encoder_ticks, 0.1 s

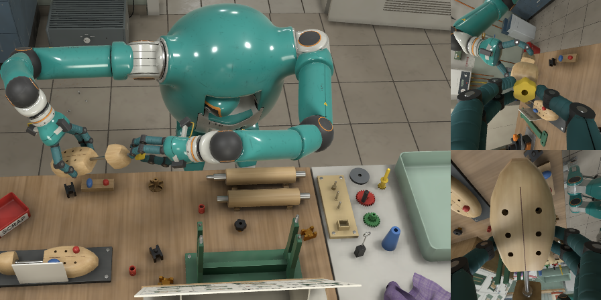R joints -15 86 71 108 -59 99 45, 351 -433 204, 19 43 -88, -91 41 0, 69, tips 0 -45 145, 12 43 146, -12 39 146. L joints 118 16 -48 67 -61 66 154, 425 -281 287, -39 -80 -46, -7 52 -85, 26, tips 0 22 146, 12 -22 147, -12 -20 146. Torso joints 368. Base. Camera 1357 -287 1408, -63 14 -77, 17 98 5
1880,3022,2861,3276,1381,3179,2561,69,0,-45,145,12,43,146,-12,39,146,3391,2235,1507,2809,1355,2804,3801,26,0,22,146,12,-22,147,-12,-20,146,368,0,0,2048

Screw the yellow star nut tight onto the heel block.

1880,3022,2862,3275,1382,3180,2561,54,0,-14,139,12,18,142,-12,14,141,3392,2233,1507,2808,1354,2803,3802,11,0,15,144,12,-16,144,-12,-14,145,368,0,0,2048
